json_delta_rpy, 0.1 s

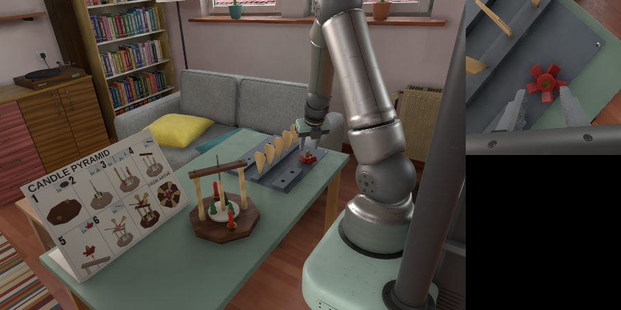R 379 -333 77, 23 -21 -95, -69 -72 -1, 42. Base. Camera -90 644 642, 57 -67 -48, -78 -62 -7

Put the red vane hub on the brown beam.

{"arm": {"position": {"x": -0.1, "y": -0.6, "z": -0.5}}}
